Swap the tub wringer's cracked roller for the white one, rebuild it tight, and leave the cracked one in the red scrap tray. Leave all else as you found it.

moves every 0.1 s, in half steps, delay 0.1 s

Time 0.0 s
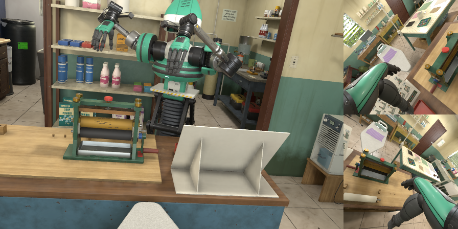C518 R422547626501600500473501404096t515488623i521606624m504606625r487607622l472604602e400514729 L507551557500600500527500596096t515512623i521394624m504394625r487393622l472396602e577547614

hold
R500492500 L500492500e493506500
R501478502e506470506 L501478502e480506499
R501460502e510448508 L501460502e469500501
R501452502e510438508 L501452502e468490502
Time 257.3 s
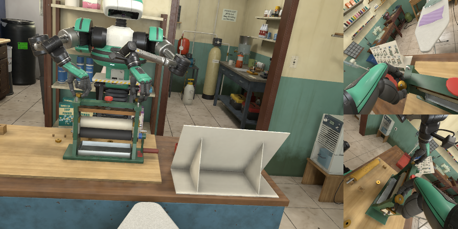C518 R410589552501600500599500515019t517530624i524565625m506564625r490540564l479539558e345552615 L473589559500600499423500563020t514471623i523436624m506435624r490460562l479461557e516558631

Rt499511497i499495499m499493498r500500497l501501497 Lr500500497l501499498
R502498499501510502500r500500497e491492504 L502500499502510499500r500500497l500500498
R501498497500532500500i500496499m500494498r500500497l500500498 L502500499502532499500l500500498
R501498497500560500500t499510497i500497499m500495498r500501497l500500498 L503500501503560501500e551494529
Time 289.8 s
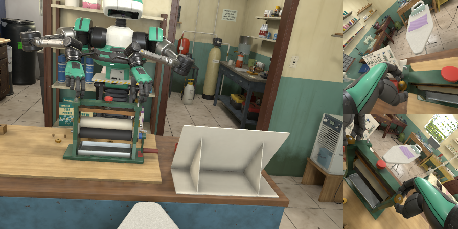C518 R411590553501600500522500402019t511530623i524564625m505564624r490540563l479539557e332549622 L473589559500600499436501577037t515479624i523427625m507427625r490460566l479461560e521558634

R501496497498578501500t507523492
R501494497500578500500t507518495i498493498m500493498r500500498
R501496497500580500500t504506499i499498499m500497499r500500501l500499501
R499496498500574500500t502499500i499501500m499500500e556494472
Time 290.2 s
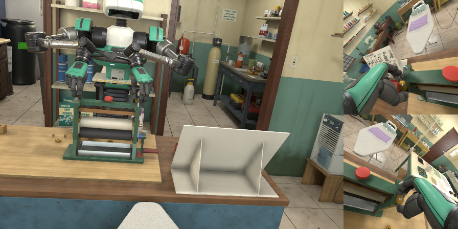C518 R410590552501600500469500405018t508530623i524563624m506563624r490540561l479539555e341549617 L473589559500600500437501577037t515479624i523427625m507427625r490460566l479461560e521557634

R502496499500530500500t502498500i500502500m500503500 Le502494499
R502498499499478503500t502498500i500503500m500503500
R500498500501434502500t502498500i500503500m500503500
R498500501501410502500t502495500i500505500m500505500r500500501l500500501
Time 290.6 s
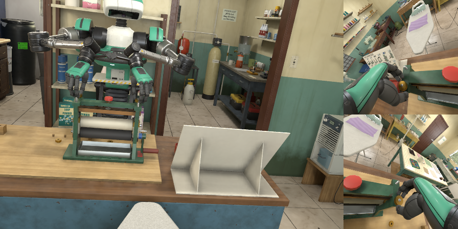C518 R411590552500600500488500401025t510526623i524567624m506567624r490540562l479539556e340548617 L474589559500600500437500577037t515479624i523427625m507427625r490460566l479461560e521557634

R498500501500398500500t504494501i500505501m500506501r500500502l500500502
R498500501500396500500t504495501i500505501r500500502
R498500501500396500500m501503501r500500502l500500502
R499500498500396500500t502499500r500500502
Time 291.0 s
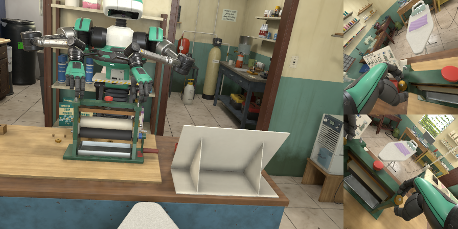C518 R410590552499600500548501412036t514521624i524572625m506572625r490540564l479539558e330549623 L473589559500600500437501577037t515479624i523427625m507427625r490460566l479461560e521557634

R500500500500396500500t501500500i500501500
R499500498502398499500t501500500
R500500500502398499500
R502502499502398499500t501503500i500497500m500497500 L500500500500498500500t500498500i500501500m500502500
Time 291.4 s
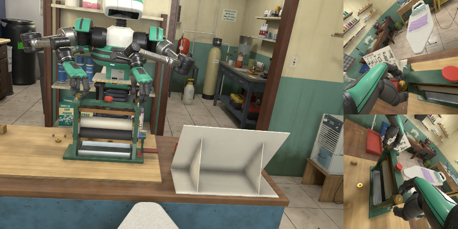C518 R410590552500600500596500473037t515520624i524573625m507573625r490540566l478539559e333551621 L473589559500600500437501577037t515479624i523427625m507427625r490460566l479461560e521557634

R503500501500410500500t501504500i500498500m500498500e564498462 L500500500501480502500t500496500i500503500m500504500
R503500501500428500500t501515497i499493499m500493498r500500498l501500499 L500500500501460502500
R501498502500456500500t502526492i499487496m499487495r500500497l501500497 L500498500500464500500i500503500
Rt502526491i499486496m499487495r500500497 L498498501t500494499m500503499r500500499l500500499
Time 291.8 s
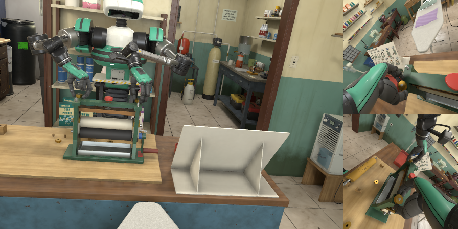C518 R411590552500600500599500514020t516530623i523566624m506565623r490540564l479539558e344551615 L473589559500600500423500564030t515476624i523430625m507431625r490460566l479461560e516557632

Rt499494501i501503501m500504502r500500502l500500502 Lt499500500i500500501m499500500l500499500
Rt499497501i500502501m501503502 Lt500497500i500501500m500502500
Rt500512497i499494499m500495499r500500501l500501501 Lt501486496i499507498m500507498r500499498l500500498
R500500500t503529490i498486496m499486495r500500497l500500497 Lt503472490i499514496m499514495r500500497l500500497
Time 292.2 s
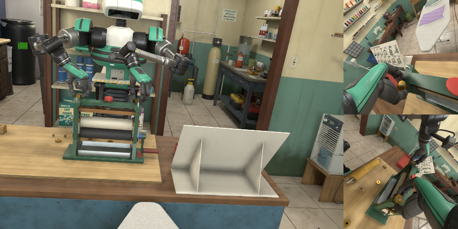C518 R411589552500600500599500515020t515529623i524565625m506565624r490540565l479539559e344551615 L473589559500600500423500563021t516471623i523434624m506435624r490459564l478461558e516557631

Rt504533486i498484495m499484493l501500497 Lt504467486i498515495m499516493r500500497l501500497
R500500500500502500500i498486495r500500497l501500497 Lt503469487r500500497l501499498
R503500501500514500500t503532486i497484495m500484494r500500497l501501498 L502498499500510500500t503469487i498514496m500516494r500500497l501499498
R503500501500530500500l500500498 L504498499500526500500l500500498
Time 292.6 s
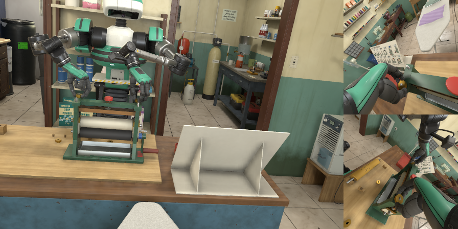C518 R410590552500600500599500512017t515531623i524564625m505564624r491540561l479540555e344551616 L473589559500600500424500565019t516470623i523436624m506436624r490460561l479460555e516557632

R502500499500550500500r500500497l500500498 L503500501500544500500t503468486r500499497l500500498
R502500499500566500500 L502500499500558500500l500500498
R502500496500576500500t507530487i498486495m500486493r499501498l500501498e450488526 L501500497500566500500
R501500494499576498500t510528489i498488496m500487494r499501498 L498500497500568500500t499469486i499515495m499513494r500499498l500499498
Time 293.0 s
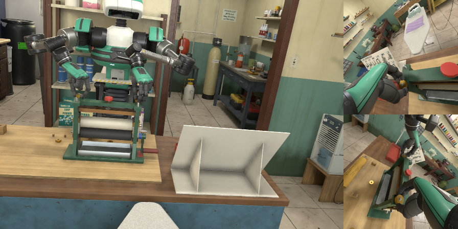C518 R411590553500600500596500472017t509532623i524563625m506564625r490540558l479540553e335551620 L474589560501600500451500587018t520469623i522435625m506438624r490459558l478460553e524557637

R501498497499572498500t512526490i498490496 L498500497501564502500
R501498497499564498500t513524491i498491497m499489495r500501499l500501499 L498500497499556503500e536494529
R501498497499542498500t514524491 L499498498498536501500t496469487r500499499l500499499
Rt516523491r500502499l500501499 L498498497498516501500
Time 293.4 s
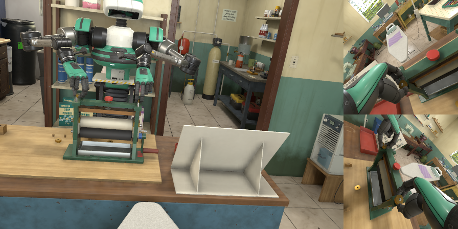C518 R410590552500600500576500435015t507532623i525563624m506563624r490541557l478541551e330549623 L474589560501600500487500599016t522468623i524435625m504439624r490458556l478458551e531556642

Rt516523492 Lt492471487
Rt516523492i497491497m500491497
Rt517523492m500492497 Lt491471487
Rt510513496i498494498m500496498 Lt495484494i499508497m501506497
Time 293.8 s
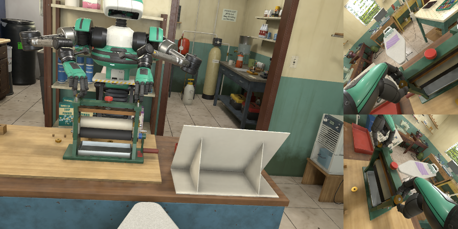C518 R410590552501600500576499435015t509532623i525563625m506562624r490543556l478542551e329549623 L474589559500600500487500599016t522468623i524435624m504439624r490457556l478458551e532556642

Rt501501500i500499500m500500499 Lt500498500i500501500m500501500
Rt500499500i500501500m500501500 Lt500501500i500499500m500499500
Rt500499500m500502500 Lt500501500i500498500m500498500
Rt501499500i500502500m500502500 Lt499500499i500497500m500497500
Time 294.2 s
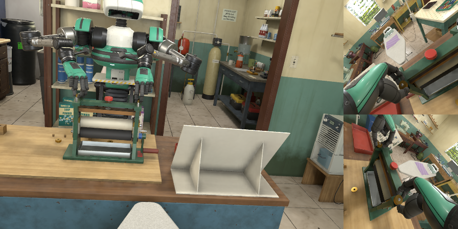C518 R411590552501600500575499434020t507529623i525565625m506563624r490543556l478542551e330549623 L473589559500600500488500599022t522472624i524434624m504437624r490457556l478458551e531556642

Rt501498500i500503500m500503500 Lt499501499i500497500m500498500
Rt504491500i500508500m500508500r500499502l500499501 Lt497508500i500492500m501491500r500502502l500501501
Rt507488501i499509501m500509501r500499504l501498505 L501500502t495511501i500492501m502490501r500501504l501502505
Rt506492501m501508501r500497505l500499504 Lt495508501i500495501l500501503
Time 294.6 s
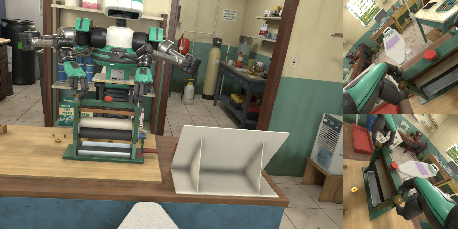C518 R411590552501600500575499434038t512519624i524573625m506572624r490541559l478540554e330549623 L473589559500600500488500599039t518481624i524425625m505427625r490459559l478460554e531556642

Ri499503500r500499506l500499503 Lr500501506l501501505
Rl500500502 Lt498500500l501501504
Rt501501500r500501503 Lr500501505
R500492500t501499500i500502500m500502500r500500502l500500502 L500492500t499501500i500498500m501497500r500500502l500500502
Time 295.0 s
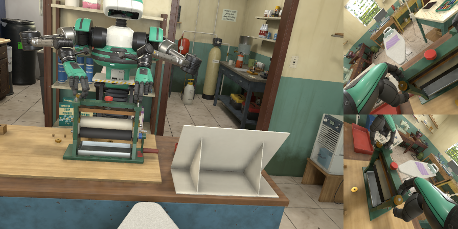C518 R411590552500600500575500434042t514518624i524575625m506575625r490541564l478540556e330549623 L473589559500600500487500599042t516482624i524425626m506426625r490460565l479461558e531556642

R500476500 L500476500r500500501l500500501
R494458502t500501500i500499500m500500501l500500502 L496458508t499499500i500501500m501500500
R479448505t500501500i500499500r500500501 L486448522500496500500i500501500m500501500
R453454512501498502500m500499500l501500501 L469454543500490500500t500499500
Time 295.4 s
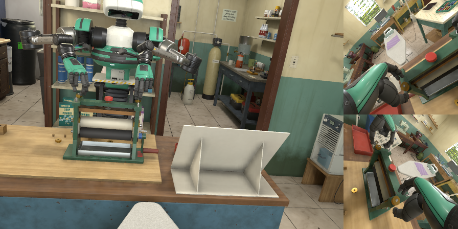C518 R408582552500600500576499435042t515518624i524575625m507576626r490540566l478540559e329547624 L472581561500600500486500599042t515481624i524425626m507424625r490460566l479461559e531554641

R423476518501496502500 L448476569502484499500
R402508523500494500500l501499501 L434502585502482499500
R403538527500494500500e440504562 L427528585502480499500e476514482
R420564528500494500500 L434556566500482500500
